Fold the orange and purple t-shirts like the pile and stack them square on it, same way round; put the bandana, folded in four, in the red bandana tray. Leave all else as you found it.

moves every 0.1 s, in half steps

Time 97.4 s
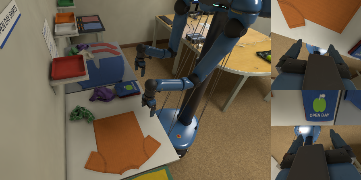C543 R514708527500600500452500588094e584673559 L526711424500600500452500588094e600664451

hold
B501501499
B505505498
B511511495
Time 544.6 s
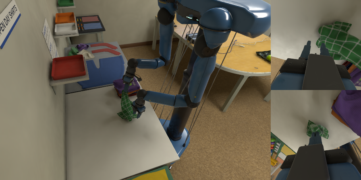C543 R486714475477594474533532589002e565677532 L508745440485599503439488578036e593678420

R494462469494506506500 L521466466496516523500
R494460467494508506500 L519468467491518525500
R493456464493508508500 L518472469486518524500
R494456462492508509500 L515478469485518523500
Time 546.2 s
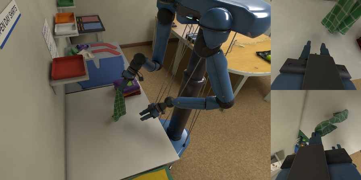C543 R479678441449579465542558570002e547678516 L514727424418557492491502600036e633664407

R492468461492506507500 L480486498498516531500
R493468464493506508500 L476486498499516530500
R494470467493506508500 L475488500502516529500
R495476472494504506500 L476488502503514527500
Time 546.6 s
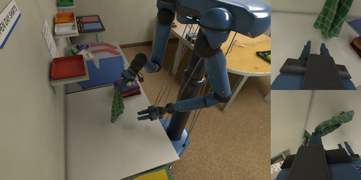C543 R478671433443574464542563565002e543677510 L509725424407538502502500600036e634664419

R497482477495502504500 L482490504503510520500
R498490487 L490494501501506510500
L497498501
R500498500
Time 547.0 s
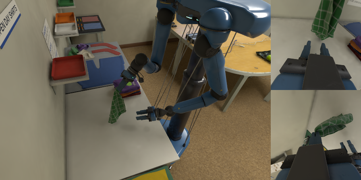C543 R477670431442573463541565564002e542676507 L507724424405531506506500600036e632665425

hold
hold
hold
hold
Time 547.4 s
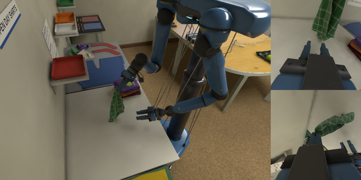C543 R477670431442573463541565564002e542676507 L507724424405531506506500600036e632665425

hold
hold
hold
hold
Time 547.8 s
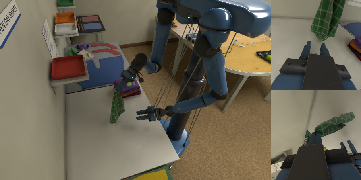C543 R477670431442573463541565564002e542676507 L507724424405531506506500600036e632665425

hold
hold
hold
hold
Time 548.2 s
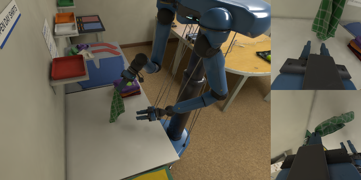C543 R477670431442573463541565564002e542676507 L507724424405531506506500600036e632665425

hold
hold
hold
hold
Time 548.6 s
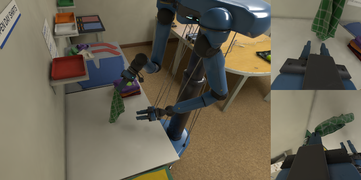C543 R477670431442573463541565564002e542676507 L507724424405531506506500600036e632665425

hold
hold
hold
hold
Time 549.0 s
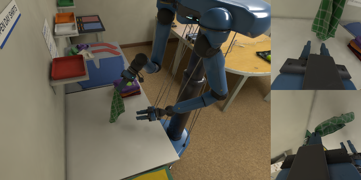C543 R477670431442573463541565564002e542676507 L507724424405531506506500600036e632665425

hold
hold
hold
L491508500500498496490
L481514501500496491500
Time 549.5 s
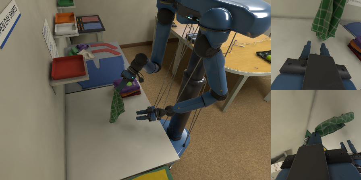C543 R477670431442573463541565564002e542676507 L507725424406533505505500600036e631666424

L475516500501492489500
L472518500500490488500
L469518503498488487500
L469514506498486487500
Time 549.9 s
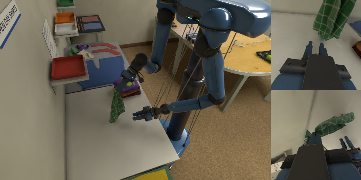C543 R477670431442573463541565564002e542676507 L500728424409540499498500600026e625669418

L470508508499486490500
L471506511498484492500
L473500515499482493500
L474494518498480495500
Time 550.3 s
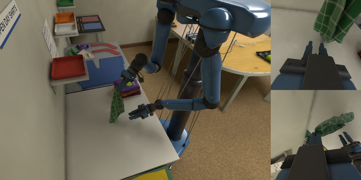C543 R477670431442573463541565564002e542676507 L494730427412546487486501599026e616672412

L477490521499480497500
L482486524498480499500
L488482525500480500500
L491478527501480503500
